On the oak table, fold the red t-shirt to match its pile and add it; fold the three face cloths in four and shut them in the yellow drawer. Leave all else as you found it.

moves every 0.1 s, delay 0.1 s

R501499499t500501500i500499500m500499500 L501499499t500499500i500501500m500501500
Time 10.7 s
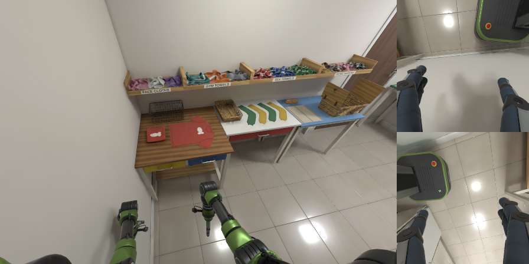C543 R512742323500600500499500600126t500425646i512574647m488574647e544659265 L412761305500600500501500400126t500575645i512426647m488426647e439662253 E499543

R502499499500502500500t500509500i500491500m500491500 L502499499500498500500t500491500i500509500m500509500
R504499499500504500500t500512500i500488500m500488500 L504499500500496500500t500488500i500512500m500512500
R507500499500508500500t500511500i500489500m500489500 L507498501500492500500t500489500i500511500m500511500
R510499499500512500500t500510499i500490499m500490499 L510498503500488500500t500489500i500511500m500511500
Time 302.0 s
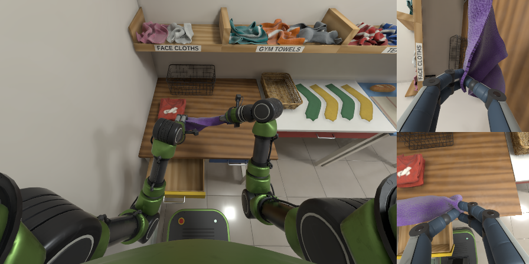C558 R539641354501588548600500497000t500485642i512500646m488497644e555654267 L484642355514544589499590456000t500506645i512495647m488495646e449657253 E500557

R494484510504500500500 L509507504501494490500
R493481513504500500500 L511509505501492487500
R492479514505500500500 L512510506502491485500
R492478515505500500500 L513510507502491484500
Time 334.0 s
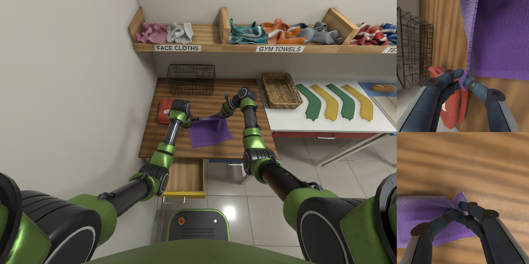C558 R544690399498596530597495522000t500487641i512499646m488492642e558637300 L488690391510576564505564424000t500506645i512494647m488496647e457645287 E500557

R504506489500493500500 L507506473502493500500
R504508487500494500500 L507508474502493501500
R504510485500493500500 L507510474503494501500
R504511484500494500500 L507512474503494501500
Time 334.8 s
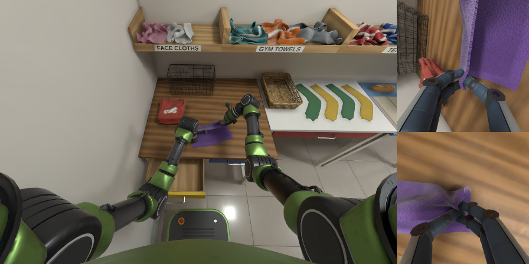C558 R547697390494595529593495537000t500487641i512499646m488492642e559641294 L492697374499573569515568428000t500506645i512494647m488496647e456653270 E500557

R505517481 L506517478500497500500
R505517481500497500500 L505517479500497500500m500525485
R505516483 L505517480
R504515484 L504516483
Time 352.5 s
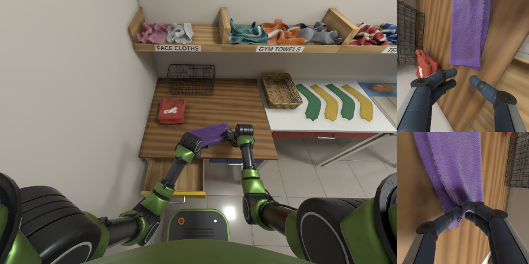C558 R549709375481569570487428568003t500490646i512510647m488510647e555655262 L494694350496573568519568429023t500521645i512481646m488481646e450657251 E500557

Rt500505500i500495500m500494500
Rt500506500i500494500m500494500
Rt500507499i500494499m500493499
Rt500504498i500497498m500496498
Rt500516492i500487494m500486493
Rt500527484i500479489m500477488
R500497499500499500500t500533478i500473485m500471484
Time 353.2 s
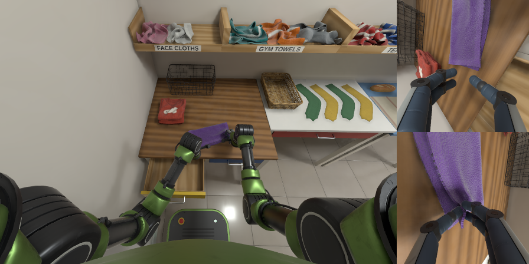C558 R549709375481569570487428568000t500493646i512506647m488506648e555655262 L494694350496573568519568429023t500521645i512481646m488481646e450657251 E500557

R501493499500498500500
R502489498500497500500
R504486497500496500500
R505488495500496500500
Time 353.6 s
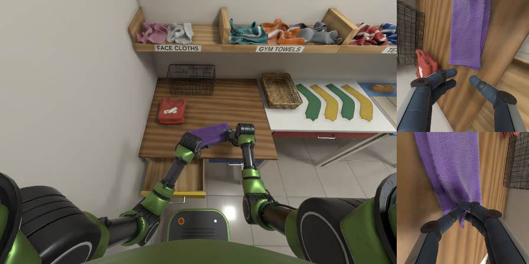C558 R549707375479569569486428568000t500494646i512503646m488505647e555655262 L494694350496573568519568429023t500521645i512481646m488481646e450657251 E500557

R506491495500496500500
R506499494500497500500
R507506493
R506512493
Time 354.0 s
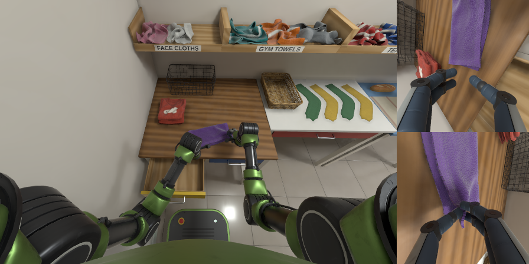C558 R551705374476570568483428567000t500494646i512503646m488505647e556655261 L494694350496573568519568429023t500521645i512481646m488481646e450657251 E500557

R503514495
R501513497
R499510498
R499506499
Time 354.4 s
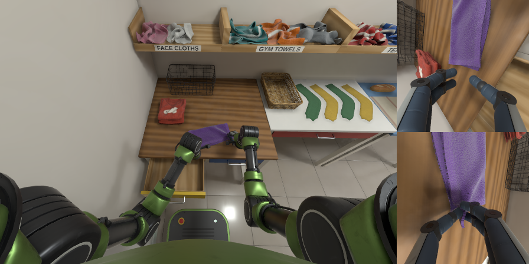C558 R553709372476569568483428567000t500494646i512503646m488505647e556656260 L494694350496573568519568429023t500521645i512481646m488481646e450657251 E500557

hold
hold
hold
R500497498i500477486m500474485
R500496497t500521486i500485491m500483490
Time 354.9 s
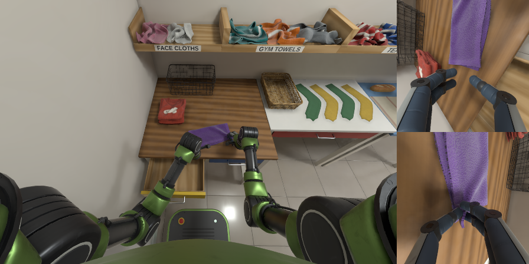C558 R553711372476569568483428567000t500494646i512503646m488505647e556656260 L494694350496573568519568429023t500521645i512481646m488481646e450657251 E500557

R500494496t500502496i500502498m500500497
R500494496t500487500i500514500m500513499
R500495497t500485501i500517501m500515500
Rt500483501i500518501m500516500
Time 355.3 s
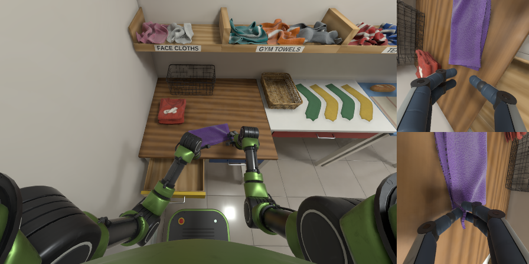C558 R553709371476570568483428567003t500489644i512509645m488510646e556656259 L494694350496573568519568429023t500521645i512481646m488481646e450657251 E500557

Rt500492501i500509501m500508501
Rt500498500i500502500m500502500
Rt500502500
R500499498t500500499i500500501m500501500 Lt500502500i500498500m500498500
R502496492t500499500i500501500m500501500
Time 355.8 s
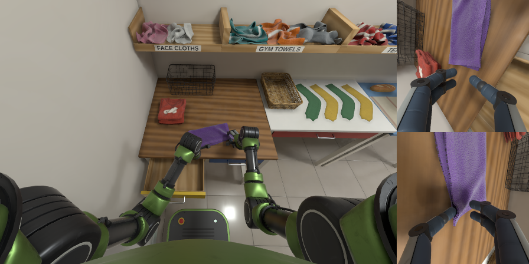C558 R553709371476570568483428567024t500479646i512520646m488520646e556656259 L494694350496573568519568429023t500521645i512481646m488481646e450657251 E500557

R503494485i500501500 L500498499
R505491481500501500500 L500498499500500499500
R506489482499503502500 L500497499500499498500
R507488488497507505500 L499498499500497496500
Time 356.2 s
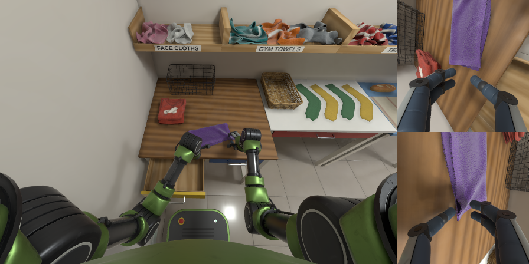C558 R554707366477570568483428568026t500478645i512521647m488521646e556656255 L494693350496573568519568429026t500522646i512479646m488479647e450657251 E500557

R507490494495511508500 L499498499500495495500
R506491500494514510500 L500498499500493494500
R506491502493516511500 L500498499499493494500
R506492502493516511500 L501498498499493493500
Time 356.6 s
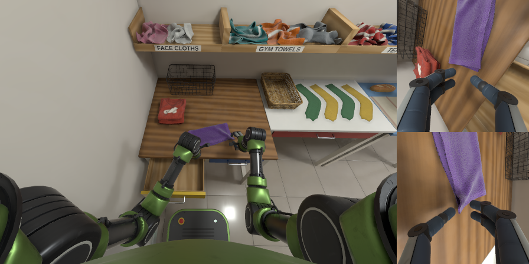C558 R556703365479571567500431573026t500478646i512521647m488521646e556657254 L494693350496573568528566430026t500522646i512479646m488479647e449657251 E500557

R505492502493515511500 L501498497500493493500
R505493502493515510500 L501498497500493493500
R504494503493515510500 L501498498500494493500
R504494504493515511500 L501498498500494493500
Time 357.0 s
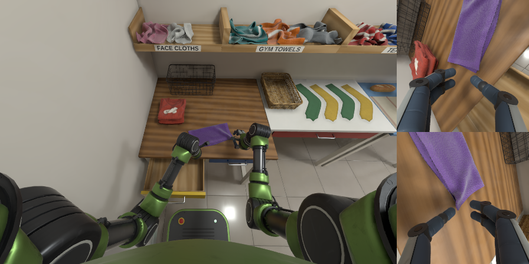C558 R559701365482574564523440576026t500478646i512521647m488521646e558656258 L494692349497574567539563433026t500522646i512479646m488479647e448657250 E500557

R503494504493515511500 L502498498500493493500
R503494504493516511500 L502499498499493493500
R502494504493516511500 L502499498499493493500
R502494504493515511500 L502499498500493493500
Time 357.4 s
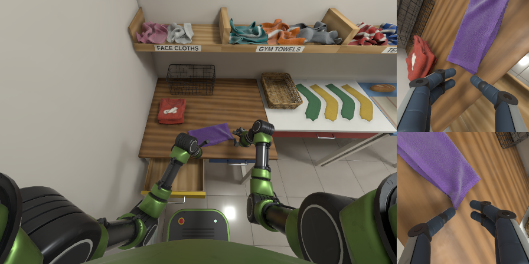C558 R560699367484578561545451575026t500478646i512521647m488521646e559655261 L495692349498575566550558436026t500522646i512479646m488479647e448657249 E500557

R501495504493515510500 L503498498500493493500
R500494504493516509500 L503498499499492493500
R499493504493517507500 L505498499497490492500
R498493504492517506500 L507498500495488491500
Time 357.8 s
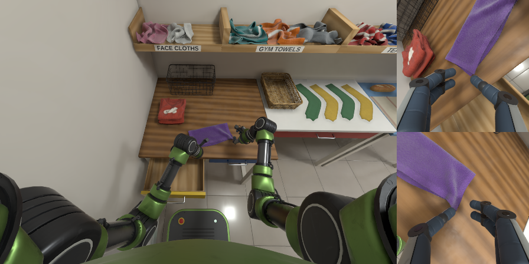C558 R560697369486581557564463568026t500478646i512521647m488521646e560654265 L496692349498576565560553440026t500522646i512479646m488479647e447657248 E500557

R497493505492517505500 L510498500495487490500
R496493506492517504500 L512498500495487490500
R495493506492517504500 L515498500495487490500
R495493506492518504500 L518498500494487490500
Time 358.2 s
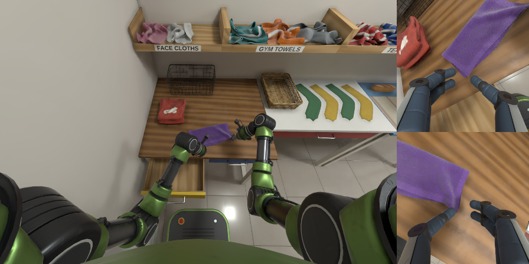C558 R560695371492586551579474556026t500478646i512521647m488521646e560654267 L500691349497580560575542448026t500522646i512479646m488479647e448657250 E500557

R494493506491518505500 L520498500494487489500
R494493506491518505500 L522499500495487489500
R494493507492517505500 L523499500495487490500
R493495506492517504500 L524498500495487490500
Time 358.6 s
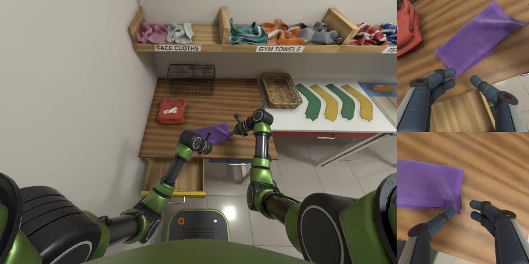C558 R558693373497590543591484539026t500478646i512521647m488521646e560652271 L507691349498584554587528459026t500522646i512479646m488479647e450657253 E500557

R493495507492517504500 L525498500495487490500
R493496507491517504500 L526499501495487490500
R493497507491516504500 L527499501495487490500
R493498507489511503500 L529499502493487491500
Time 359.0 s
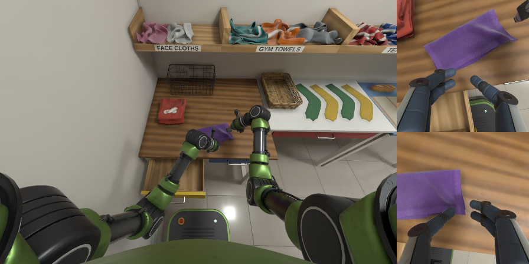C558 R556692375501594533598492521026t500478646i512521647m488521646e560651275 L517691349500588548595515472026t500522646i512479646m488479647e453656256 E500557

R492499507487505502500 L532499503492488493500
R492498508485501501500 L536500504492488495500
R491499508484499500500 L539501505492488496500
R490499508484499500500 L544501506492489496500
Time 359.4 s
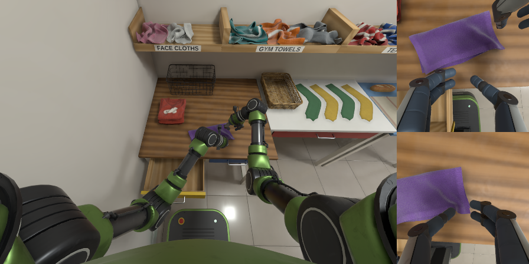C558 R553692378500599517599497515026t500478646i512521647m488521646e560647284 L528691351500592539599506486026t500522646i512479646m488479647e459654262 E500557

R489499507484499500500 L546501507491489495500
R489499507485499500500 L545501507492490495500
R490499506487499500500 L542502506493490496500
R492499505489499500500 L535501505494492497500
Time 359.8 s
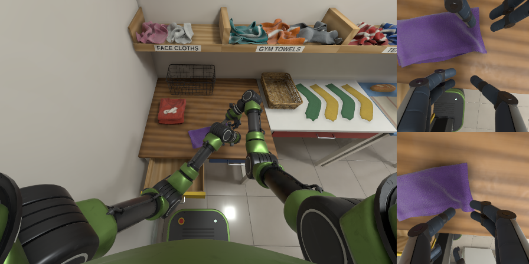C558 R549692380500600498599500516026t500478646i512521647m488521646e560639296 L544692353500596529600500500026t500522646i512479646m488479647e469650271 E500557

R493499503492499500500 L527500503496494497500
L515499502498497498500
hold
R499499499
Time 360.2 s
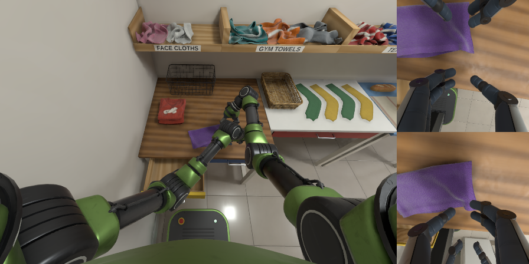C558 R547692381500599489599502517026t500478646i512521647m488521646e559633304 L553693354501597524600498507026t500522646i512479646m488479647e476645276 E500557

R499499499500500500500
L499500499
hold
B501500500
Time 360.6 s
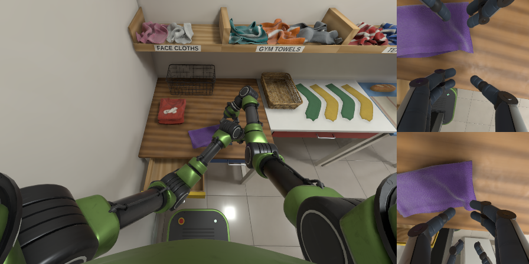C558 R548692382500599488599502517026t500478646i512521647m488521646e559633304 L553693354501597524600497506026t500522646i512479646m488479647e476645276 E500557

B507500500
B519500500
B531500499
B538500499
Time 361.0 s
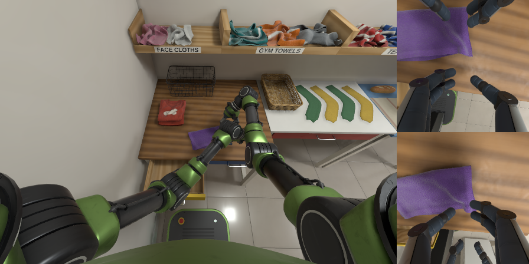C558 R548692384500599489599502517026t500478646i512521647m488521646e559633307 L553692357501597525600497506026t500522646i512479646m488479647e476645279 E500557

B537500500
B529500500
B516500500
hold
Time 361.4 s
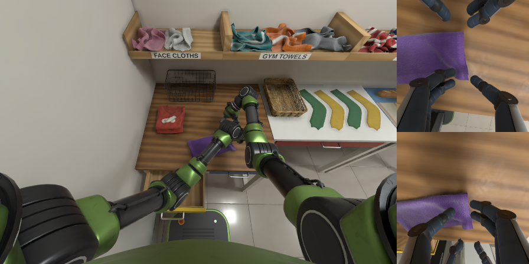C558 R546693384500599488598502519026t500478646i512521647m488521646e559632305 L552693357501597524600497508026t500522646i512479646m488479647e476645275 E500557

hold
hold
hold
hold
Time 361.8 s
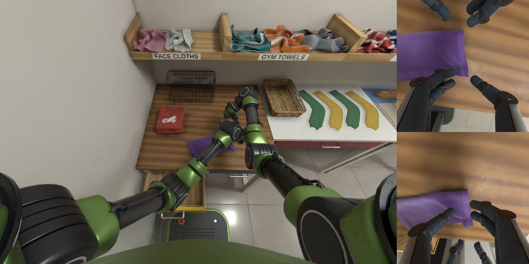C557 R542690385500599489598502518026t500478646i512521647m488521646e555632308 L549691357501597525600497507026t500522646i512479646m488479647e472644279 E500557

hold
hold
hold
hold
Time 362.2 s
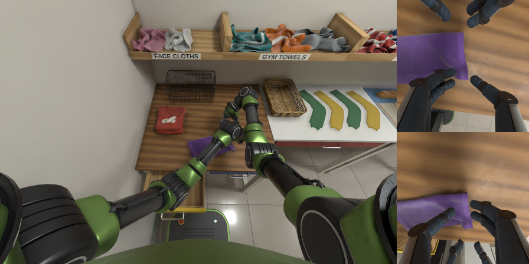C558 R544693382500599488598502519026t500478646i512521647m488521646e556633305 L550693355501597524600497508026t500522646i512479646m488479647e474645275 E500557

hold
hold
hold
R499502499 L500502501
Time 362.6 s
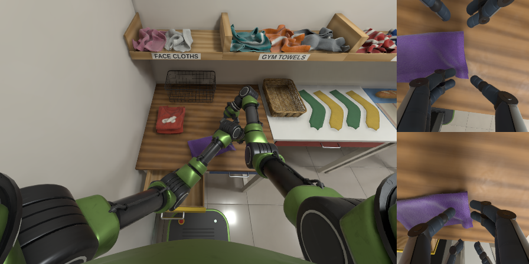C558 R544692383500599488598502519026t500478646i512521647m488521646e556633306 L550693355501597524600497508026t500522646i512479646m488479647e474645276 E500557

R499505498500500501500 L500505501501500501500
R499510497499500502500 L501510503501499502500
R500514497499500503500 L502513504501499503500
R500517497499500503500 L502517505501499503500
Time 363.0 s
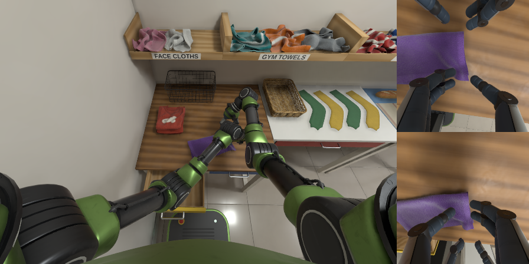C558 R544695382498599488598504519026t500478646i512521647m488521646e557633306 L551695356499597525600499509026t500522646i512479646m488479647e475645277 E500557

R499520497499501504500 L502519506502499503500
R499521498499501504500 L501521505502499504500
R499521497499501504500 L501521504502499504500
R500521498499500504500 L500521502501499504500
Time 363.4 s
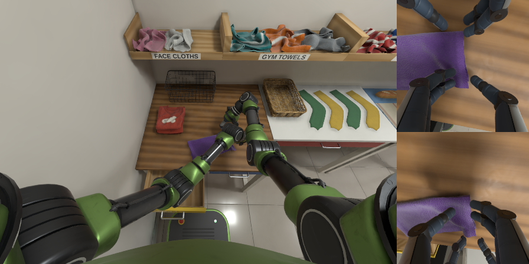C558 R544702382494599486598509518026t500478646i512521647m488521646e558631307 L551702358494596526599504510026t500522646i512479646m488479647e477643278 E500557

R500521498 L500521500501499503500
R499519499500500502500 L500520499
R499517498 L500518499
R499514498 L499514499
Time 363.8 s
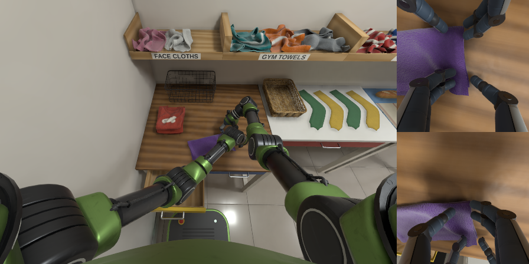C558 R544710382490598485598512517026t500478646i512521647m488521646e559627312 L551710359490596527599507511026t500522646i512479646m488479647e480641280 E500557

R499510498 L499510499
R499505498 L499506499
hold
Lm500500501
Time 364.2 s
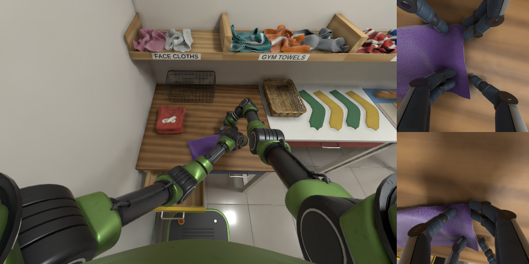C557 R550709387490598486598512516026t500478646i512520646m488521646e564618320 L557708364491596528599507510026t500522646i512479646m488479646e485635287 E500557

hold
Ri500502502
Rt500504500i500499502m500496501 Lt500496500i500504500m500498501
Rt500505500i500498501m500496500 Lt500495500i500505500
Rt500505500i500497501m500495500 Lt500495500
Rt500505500i500496501m500494500 Lt500495500i500505500m500498501
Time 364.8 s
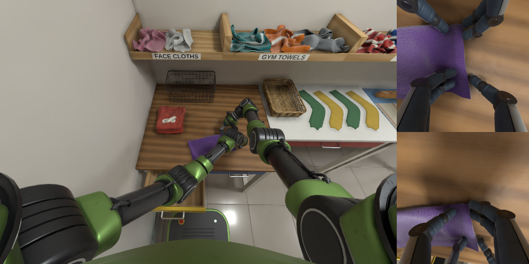C557 R550709387490599486598512516022t500480646i512519646m488519647e565618321 L557708364490596528599507510023t500520646i512481647m488479645e486635287 E500557

Rt500506500 Lt500495500i500505500
Ri500497501m500495500 Lt500495500i500505500m500498501
Rt500506500i500496501m500494500 Lt500495500i500505500
Rt500506499m500494499 Lt500495500i500505500m500497502
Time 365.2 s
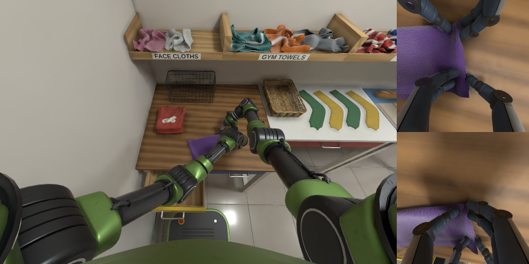C558 R544713383490599486598512517014t500484646i512515646m488514647e560622316 L552713360490596528599507511015t500514646i512486647m488478645e481640282 E500557

Rt500502499i500496500m500494499 Lt500495500i500505500
Ri500495500m500493499 Lt500494500i500506500
Ri500495500 Lt500494500i500506500
Rm500494499 Lt500494499i500506499
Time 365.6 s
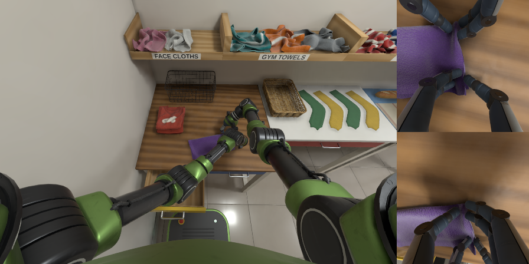C558 R544713383490598486598512517009t500485646i512512646m488510647e560622316 L552713360490596528599507511008t500509646i512490647m488478645e481640282 E500557

Rt500501500i500495500m500493499 Lt500493499i500508499
Ri500495500 Li500509498
Ri500495500m500493499 Lt500487493i500512494m500506499
Ri500495500 Lt500477486i500521489m500517496
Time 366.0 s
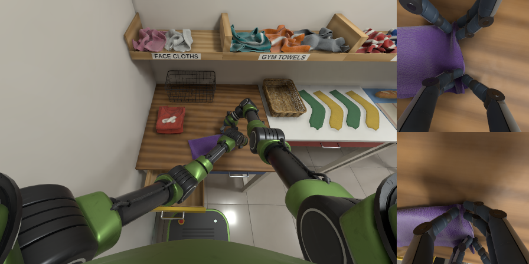C558 R544713383490598486598512517006t500484646i512509647m488507648e560622316 L552713360490596528599507511003t500506647i512493648m488478645e481640282 E500557

Ri500494500m500494499 Lt500470479i500525485m500524492
Lt500474482
Ri500493499 Lt500478484
Rt500508497i500494497m500493496
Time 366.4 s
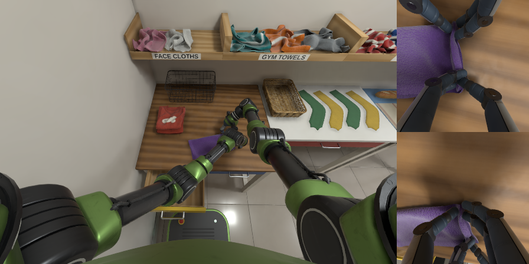C557 R550708387490598486598512516005t500484646i512506647m488504648e565618320 L557708364490596528599507510000t500497642i512499645m488483644e485635287 E500557

Rt500520491i500486493m500484492
Rt500530483i500478487m500476486 Li500520488
Rt500532481i500476486m500475485
Rt500531482
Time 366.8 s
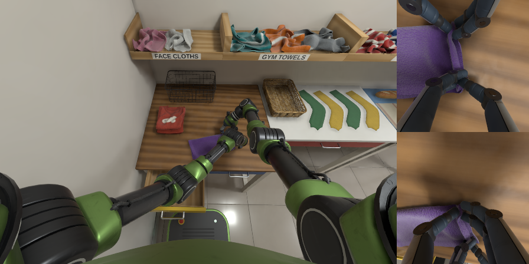C557 R549709387490598486598513516000t500486645i512504646m488501646e565618320 L557708364491596528599507510000t500497642i512500645m488483644e485635287 E500557

Rt500530483 L499503498
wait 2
R498494498 L497495498
R497486497500500499500 L496488497
R495480497501500496500i500479488 L495481497501501496500
R493476496502500493500 L494478497502502493500
